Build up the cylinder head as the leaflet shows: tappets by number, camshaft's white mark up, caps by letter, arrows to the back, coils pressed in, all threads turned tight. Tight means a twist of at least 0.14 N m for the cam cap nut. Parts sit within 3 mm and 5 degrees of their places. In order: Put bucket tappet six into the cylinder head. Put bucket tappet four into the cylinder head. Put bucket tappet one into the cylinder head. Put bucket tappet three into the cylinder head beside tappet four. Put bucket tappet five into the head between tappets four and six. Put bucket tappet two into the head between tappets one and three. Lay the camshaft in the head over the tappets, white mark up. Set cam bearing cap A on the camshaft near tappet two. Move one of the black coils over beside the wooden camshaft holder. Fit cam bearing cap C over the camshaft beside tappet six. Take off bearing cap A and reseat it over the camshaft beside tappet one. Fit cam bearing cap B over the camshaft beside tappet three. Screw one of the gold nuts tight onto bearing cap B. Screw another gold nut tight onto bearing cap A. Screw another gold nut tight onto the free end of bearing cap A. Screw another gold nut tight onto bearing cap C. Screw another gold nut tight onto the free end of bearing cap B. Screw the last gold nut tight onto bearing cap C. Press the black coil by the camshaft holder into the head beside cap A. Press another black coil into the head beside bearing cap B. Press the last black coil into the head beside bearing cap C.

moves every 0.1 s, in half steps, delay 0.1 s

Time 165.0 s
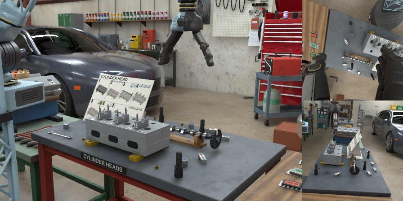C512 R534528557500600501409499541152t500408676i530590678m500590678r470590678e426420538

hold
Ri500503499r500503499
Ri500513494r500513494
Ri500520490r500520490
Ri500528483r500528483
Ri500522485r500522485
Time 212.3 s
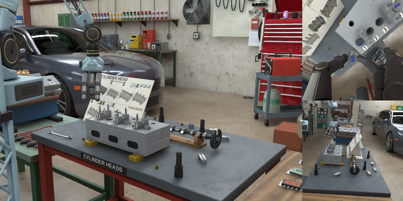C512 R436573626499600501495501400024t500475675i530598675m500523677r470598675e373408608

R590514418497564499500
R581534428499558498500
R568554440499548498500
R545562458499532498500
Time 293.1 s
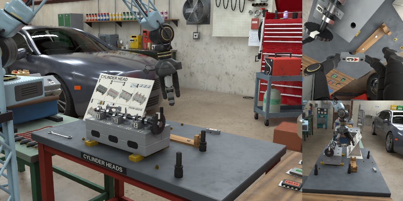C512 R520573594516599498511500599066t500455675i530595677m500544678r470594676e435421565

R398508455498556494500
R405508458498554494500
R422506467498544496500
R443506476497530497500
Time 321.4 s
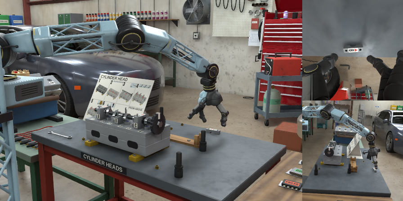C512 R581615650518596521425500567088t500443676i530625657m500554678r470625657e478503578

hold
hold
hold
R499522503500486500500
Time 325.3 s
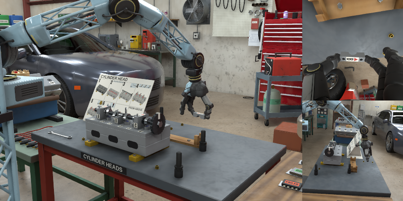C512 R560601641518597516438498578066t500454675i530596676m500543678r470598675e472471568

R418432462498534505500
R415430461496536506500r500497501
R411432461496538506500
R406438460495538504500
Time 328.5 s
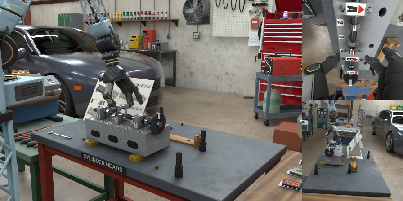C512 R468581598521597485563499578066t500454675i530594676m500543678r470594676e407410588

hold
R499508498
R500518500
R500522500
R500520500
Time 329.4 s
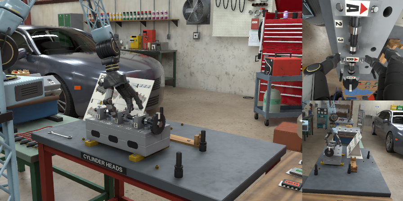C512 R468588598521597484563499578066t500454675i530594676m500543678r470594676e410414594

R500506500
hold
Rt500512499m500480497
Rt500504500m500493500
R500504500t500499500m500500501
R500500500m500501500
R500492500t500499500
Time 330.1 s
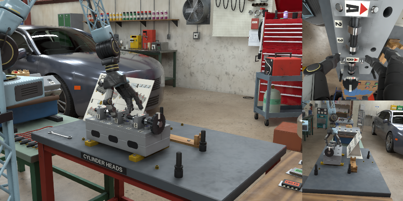C512 R468588598521597485563499578068t500453676i530594676m500544678r470594676e410414594

R502474499502500506500m500500499
R501458497506500509500t500490501i500529482m500492499r500529482e497474434
R502456495509500511500t500496500i500523487m500482497r500523487e495474429
R499462498510500513500t500504500i500509495m500481497r500510494e502480430
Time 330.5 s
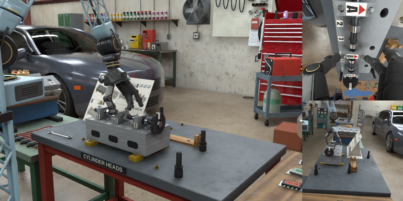C512 R469583598518597486563499578070t500451676i530600674m500544678r470600674e409411587

R502466499510500515500i500493504r500493505e504484436
R504466498513500516500t500486500i500509492m500520502r500509492e501488444
R502466499513500516500t500487500r500513490e502490445
R502466499511500517500t500492499
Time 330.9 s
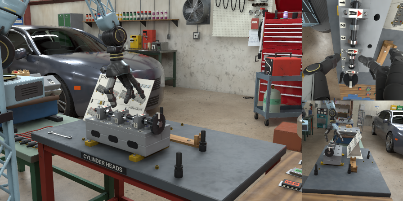C512 R469576598510599493563500578052t500452676i530610668m500527675r470611668e409407574

R504476498509500511500t500503499
R502490499
Rt500505500
Rt500506500i500498502m500491499r500498501
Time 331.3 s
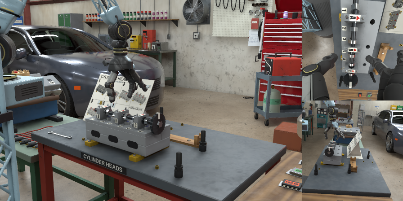C512 R469570598500600500563500578084t500443676i530624657m500550678r470625657e409406566

Rt500502500i500501500m500501500r500499500
Rr500501499
Rt500498501m500506501
Rt500491503m500511503
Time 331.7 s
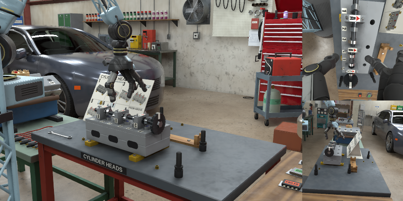C512 R469570598500600500563500578077t500447676i530625657m500548678r470623658e409406566

Rt500476504m500518503
Rt500468501m500531501
Rt500470498m500530498
Rm500521497
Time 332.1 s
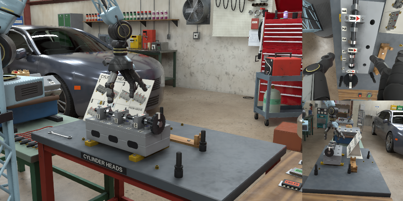C512 R469570598500600500563500578119t500427680i530625657m500570681r470625656e409406566

hold
Rt500495498
hold
R503492503500502500500t500502499m500498499
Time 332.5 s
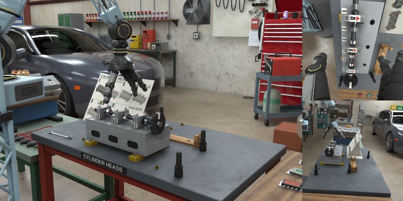C512 R469570598500600500563500578152t500408677i530625657m500590678r470625656e409406566

R512474513500504500500t500506500m500494500
R528466532500508500500t500509500m500491500
R551478561500516500500t500510500m500490500
R571496584500524500500t500510500m500490500
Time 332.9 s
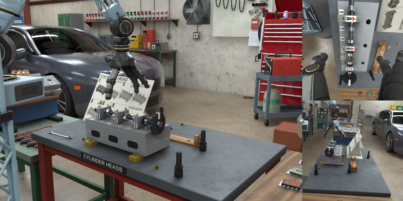C512 R472566601500600500565499576147t500414676i530625657m500584679r470625657e408405567

R580502591500526500500t500509499m500490499
R580500591500526500500t500507499m500490499
R578498591500526500500t500506500m500489500
R581500592502526499500t500506500m500489500
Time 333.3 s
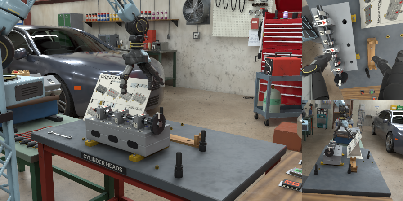C512 R488565620500600500578501562122t500425676i530625657m500570678r470625657e418413578

R581500592501526497500t500507500m500489500
R580504591501526497500t500508500m500489500e548554554
R576512592501526497500t500509500m500489500e550562555
R576530586501524497500t500509500m500488499
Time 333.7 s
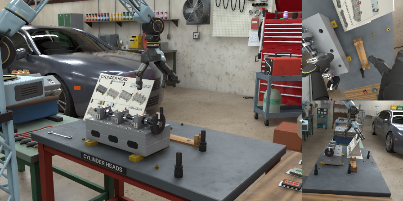C512 R505565640499600500589501545102t500431676i530625657m500557678r470625657e429424591

R568554576501522497500t500509500m500488494
R557578565502518499500t500509500m500488489
R544598549502514499500t500509500m500489485
R532610537501510497500t500509500m500490488
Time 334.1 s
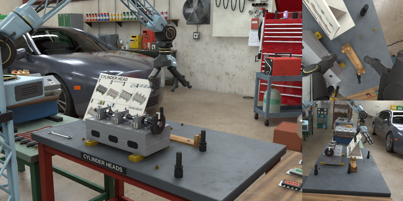C512 R520576657499600499595501530077t500441676i530625657m500542672r470625657e440442604

R524616527501508497500t500509498m500491493
R520616522501506497500t500510492m500490497
R521614520503506497500t500511487m500494499
R518602517503506497500t500511484m500495500
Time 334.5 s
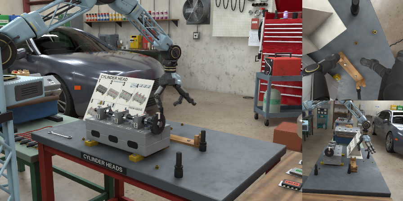C512 R526601664499600499597501523054t500452674i530625657m500529660r470625657e449461613

R512580513501504497500t500510488m500496500
R507556508t500509493
R503532503t500507498
R502516499t500506500
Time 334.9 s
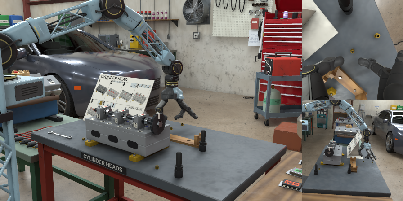C512 R528618667499600499598501520034t500466658i530625657m500524660r470625657e454475617

R502508499t500506501
R499506498t500502501m500499500
R499504498t500503499i500498502m500495498r500497503
R499502498t500501500i500499500m500499500r500499500
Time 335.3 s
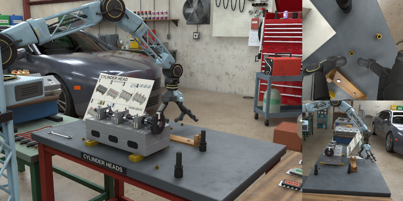C512 R529621667500600500598500520027t500472658i530625657m500523660r470625657e454477618

Rm500498499
Rt500502500i500501499m500502501r500501499
Rt500502500i500503497r500505496
Ri500503497r500505496
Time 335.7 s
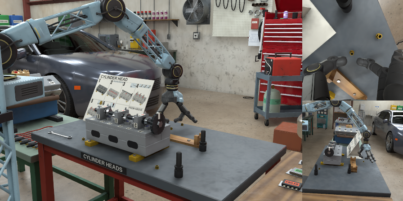C512 R529621667500600500598500520024t500473658i530620661m500521659r470620661e454477618

R499508503i500505496
R497530503500496500500i500503497
R495544504500492500500
R497540503i500504496
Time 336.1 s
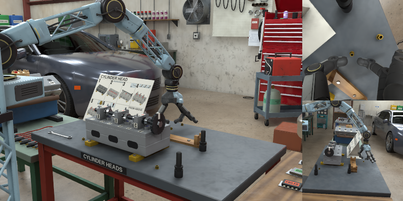C512 R528624667500600500598500521024t500475658i530621660m500522660r470624658e455479618

R499526503502496499500
R501516502i500505496
R500510500500500500500i500505496
Ri500504496
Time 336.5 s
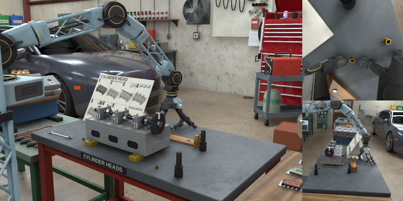C512 R528631668500600500597500525024t500475658i530621660m500522660r470623658e456484619

R498502501i500501499
R500502500i500502498
hold
Rm500501500
R500504500
R500506500t500501501
Rm500501501
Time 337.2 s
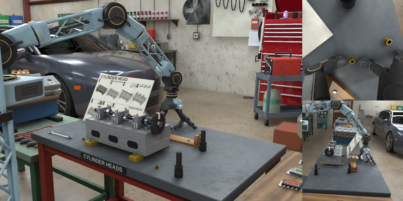C512 R528631668500600500597500524024t500475657i530623659m500522659r470623658e456485619

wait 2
Rt500502501i500502498m500498501
Rt500504500m500496500
Rt500504500m500495500
Rt500504500m500495500
Rm500496501
Rt500503501m500496501
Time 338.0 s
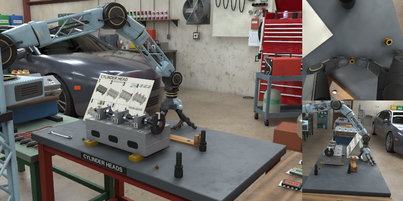C512 R528631668500600500597500524015t500479657i530622660m500518659r470623658e456485619

Rt500503501m500496501
Rt500500501m500499500
Rt500500499i500502498m500498498r500500499
Ri500498502m500497498r500496503
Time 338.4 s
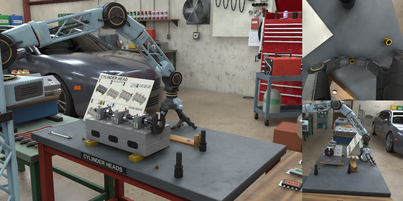C512 R528631668500600500597500524010t500481658i530622660m500515660r470623658e456485619

R499504498t500501499i500496503m500496498r500495505
R497498499i500495504r500496504
R497492499t500502500i500495504r500496503
R497484499m500497500r500496503
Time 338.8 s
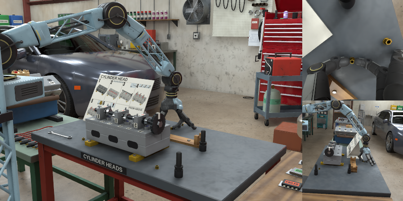C512 R528631668501600500597499524010t500481657i530618663m500514659r470619662e456484619

R499472498i500498501r500497502
R499450498501498502500m500497499
R496424495
R493398494498496501500
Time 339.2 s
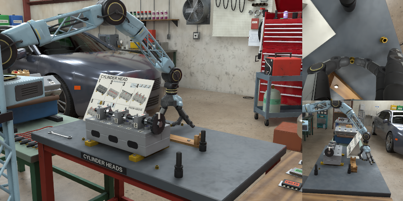C512 R528625668500600500597500525009t500481658i530610669m500514660r470610669e455479618

R493382492498494501500e476418473
R488376487500492500500
R481380475500486500500
R465390462499476503500
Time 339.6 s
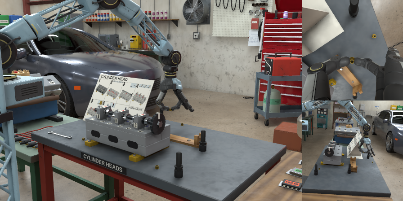C512 R526601666501600501596499529009t500481658i530608670m500514660r470609669e450461612

R450410445499464503500
R436438422498454501500
R425464410498446501500
R419486408499442503500
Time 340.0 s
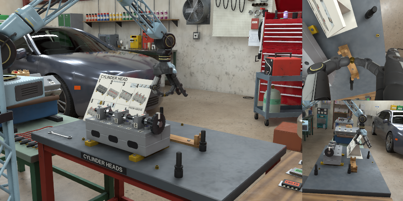C512 R516582654501600501586499552009t500481658i530608670m500514660r470609669e441441600

R419498406499440503500
R418502404498440501500
R417500402498440501500
R418500404498440501500
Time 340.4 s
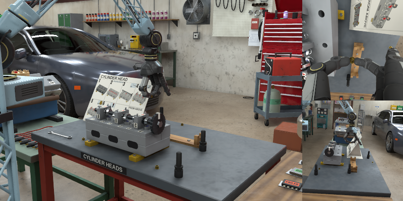C512 R499580634501600501555499584009t500481658i530608670m500514660r470609669e434426585

R420502405499442503500e474460426
R421502407497444503500e473466429
R428500417497448503500
R444500436498460501500
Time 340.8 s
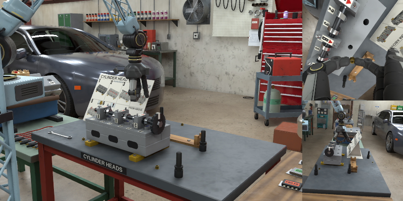C512 R481580613501600501514499599009t500481658i530608670m500514660r470609669e427417569

R464504459498474501500t500503499m500496499
R483510479499488503500
R496512495
R503510501
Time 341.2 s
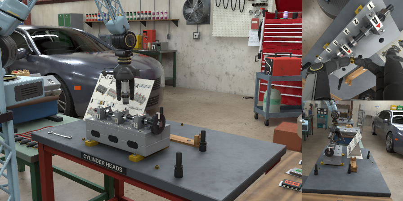C512 R473580604501600500492500600009t500481658i530608670m500514660r470609669e424414563

R501506502
R500504500
hold
hold
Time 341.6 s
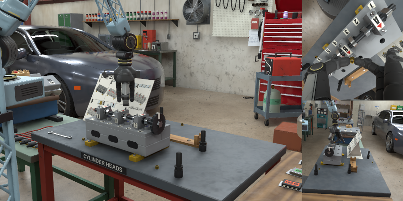C512 R473582604500600500492500600009t500481658i530608670m500514660r470609669e425415563

hold
R498510501
R499518503
R499518503
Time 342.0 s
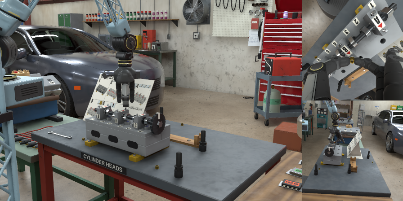C512 R472584604500600500492500600009t500481658i530608670m500514660r470609669e426415564

R500512500
R500510500
R500508500
hold
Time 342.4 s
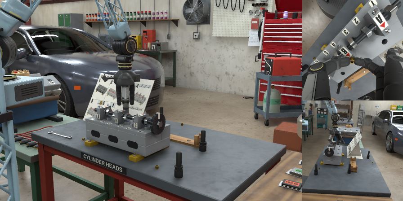C512 R472586604500600500492500600009t500481657i530608670m500514660r470609669e428417565

hold
hold
R479500506497500499500t500501500i500503498m500498499r500502498
R464496508493500499500t500501500i500501500m500499500r500501500
R489496489t500500499m500501500
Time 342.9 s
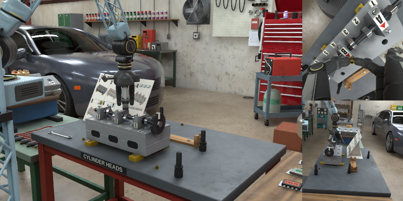C512 R471587604500600499492501600009t500481658i530608670m500513660r470609670e427416566

R532498468t500499500r500502499
R554500485t500498500i500508495m500505500r500508494
R549500519i500509493r500509494
R507500538m500495496
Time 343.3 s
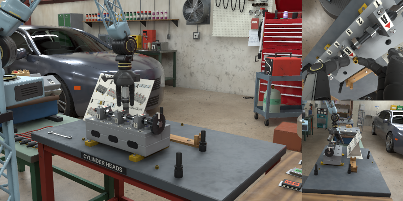C512 R473586601500600497492503600019t500481657i530608670m500523663r470610669e428417567

R465500536i500506495m500499499r500506495
R447498502i500506496r500505495
R439502473t500504499
R472502462i500506495
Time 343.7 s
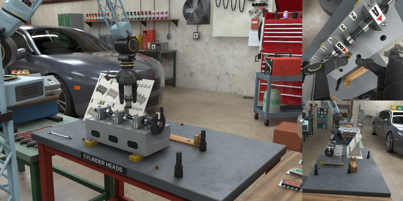C512 R474586606500600497492503600019t500475659i530615665m500518659r470618663e427417569

R530500468i500506495r500505496
R557502496t500501500i500505495r500503497
R557500524i500503497r500505496
R511504539m500494499r500504496
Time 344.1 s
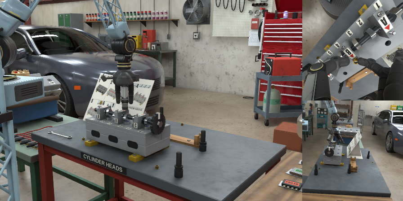C512 R474586602501600497491503600019t500480658i530622659m500523661r470620662e427416567

R467500535m500498500r500504496
R446498505i500501499
R439502473i500501499r500505496
R472500462t500506497r500505496
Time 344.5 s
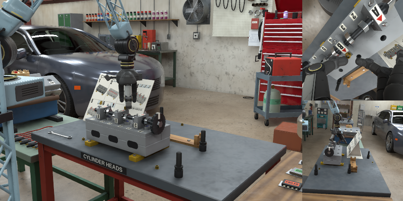C512 R475586607501600497492503600019t500475660i530623658m500518660r470620661e427417569

R530498466
R556502495
R551500525e529520503
R509500539m500493497e510510515
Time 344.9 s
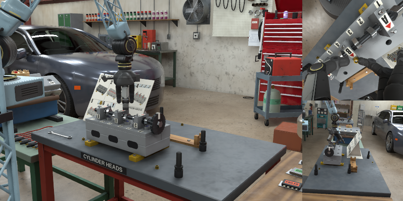C512 R474586601500600497492503600019t500480658i530624657m500523662r470624658e428417567

R467500535m500498499e488496524
R445500503e475484512
R439502473t500503499e476482495
R465502460e491492482
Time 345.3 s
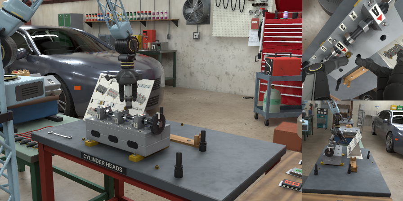C512 R475586606501600497492503600018t500476660i530624657m500517660r470624657e427417569

R528498467t500503499
R556504495
R560500525t500500499
R513504538m500494499
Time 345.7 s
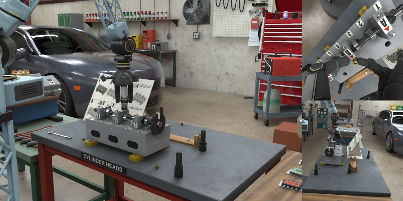C512 R474586602501600497491503600019t500480658i530624657m500523661r470624657e428416566

R467500535m500498500
R446498505t500500501
R439502473t500503499
R472500462t500506498
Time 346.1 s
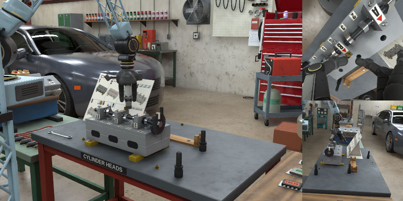C512 R474586606500600497492503600019t500475660i530624657m500517660r470624657e428417569

R528498467
R556502495
R551502525t500501500
R509500539t500499500m500493497
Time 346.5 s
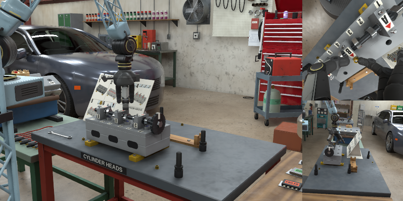C512 R474586601500600497492503600019t500480658i530624657m500523663r470624657e428417566

R465500536t500499500m500498499
R445498503
R439502471t500503499
R467502462t500506497m500501500
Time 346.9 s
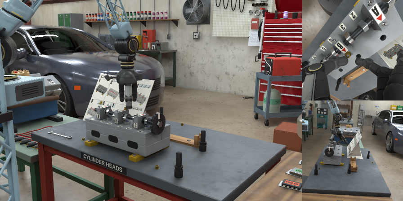C512 R476586607502600497492503600018t500476660i530624657m500517660r470625657e427417569

R528500467
R550504495t500501500
R549500521
R523502521m500493498
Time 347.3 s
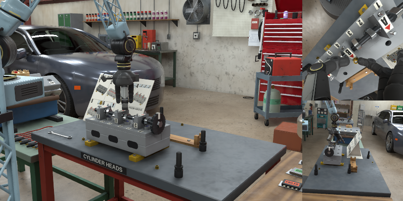C512 R473586601501600497492503600020t500480658i530624657m500523662r470625657e427416567

Rm500497499
Rm500499500
hold
R501500502
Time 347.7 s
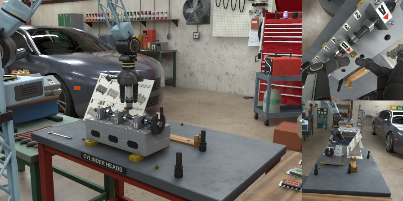C512 R476586604500600497492503600014t500480658i530624657m500517660r470625657e429418568

hold
R497500503
R483500518
R468500528
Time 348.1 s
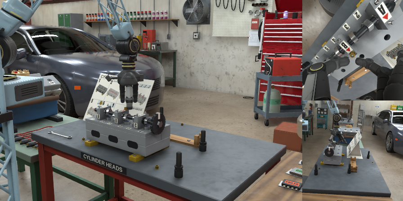C512 R477586604500600497492503600014t500480658i530624657m500517660r470625657e429418568

R457500505
R452504476t500506497
R488502464500500500500t500508497
R533500465t500504498
